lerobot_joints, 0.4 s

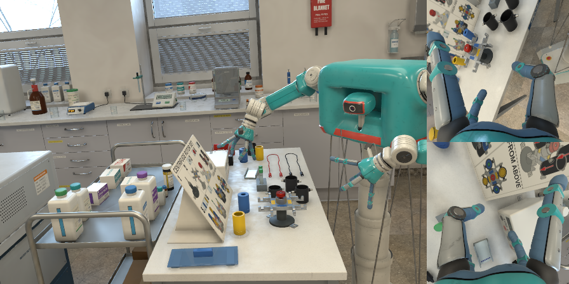R joints 27 58 -29 123 41 -91 147, 453 -344 157, 46 -11 -88, -15 -99 5, 61, tips 0 -38 123, 94 0 111, 0 36 123, -94 0 111. L joints 19 64 -35 127 -100 46 -113, 370 179 160, 25 -72 -65, -94 -34 1, 65, tips 0 39 123, 95 0 110, 0 -39 123, -96 0 109. Torso joints 561. Base. Camera 1330 990 679, -48 -83 -28, -85 52 -8
{"right_j1.pos": 26.6, "right_j2.pos": 58.0, "right_j3.pos": -29.2, "right_j4.pos": 123.1, "right_j5.pos": 40.9, "right_j6.pos": -91.5, "right_j7.pos": 147.0, "right_grip.pos": 49, "right_thumb_x.pos": 0.0, "right_thumb_y.pos": -38.5, "right_thumb_z.pos": 123.2, "right_index_x.pos": 93.9, "right_index_y.pos": 0.0, "right_index_z.pos": 110.6, "right_middle_x.pos": 0.0, "right_middle_y.pos": 36.4, "right_middle_z.pos": 122.9, "right_ring_x.pos": -93.7, "right_ring_y.pos": 0.0, "right_ring_z.pos": 110.8, "left_j1.pos": 19.0, "left_j2.pos": 64.1, "left_j3.pos": -35.0, "left_j4.pos": 127.2, "left_j5.pos": -99.9, "left_j6.pos": 45.8, "left_j7.pos": -113.3, "left_grip.pos": 52, "left_thumb_x.pos": 0.0, "left_thumb_y.pos": 39.4, "left_thumb_z.pos": 122.7, "left_index_x.pos": 95.2, "left_index_y.pos": 0.0, "left_index_z.pos": 109.5, "left_middle_x.pos": 0.0, "left_middle_y.pos": -39.3, "left_middle_z.pos": 123.3, "left_ring_x.pos": -96.0, "left_ring_y.pos": 0.0, "left_ring_z.pos": 108.8, "t1.pos": 560.8, "forward.pos": 0.0, "left.pos": 0.0, "turn_left.pos": 0.0}

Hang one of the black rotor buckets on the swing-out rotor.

{"right_j1.pos": 15.3, "right_j2.pos": 66.5, "right_j3.pos": -20.8, "right_j4.pos": 124.7, "right_j5.pos": 39.0, "right_j6.pos": -82.8, "right_j7.pos": 152.1, "right_grip.pos": 51, "right_thumb_x.pos": 0.0, "right_thumb_y.pos": -38.9, "right_thumb_z.pos": 123.3, "right_index_x.pos": 96.1, "right_index_y.pos": 0.0, "right_index_z.pos": 107.6, "right_middle_x.pos": 0.0, "right_middle_y.pos": 38.7, "right_middle_z.pos": 123.0, "right_ring_x.pos": -96.1, "right_ring_y.pos": 0.0, "right_ring_z.pos": 108.7, "left_j1.pos": 19.1, "left_j2.pos": 64.1, "left_j3.pos": -35.0, "left_j4.pos": 127.2, "left_j5.pos": -99.9, "left_j6.pos": 45.8, "left_j7.pos": -113.2, "left_grip.pos": 52, "left_thumb_x.pos": 0.0, "left_thumb_y.pos": 39.2, "left_thumb_z.pos": 122.7, "left_index_x.pos": 97.0, "left_index_y.pos": 0.0, "left_index_z.pos": 108.5, "left_middle_x.pos": 0.0, "left_middle_y.pos": -38.8, "left_middle_z.pos": 122.6, "left_ring_x.pos": -96.0, "left_ring_y.pos": 0.0, "left_ring_z.pos": 109.0, "t1.pos": 560.2, "forward.pos": 0.0, "left.pos": 0.0, "turn_left.pos": 0.0}
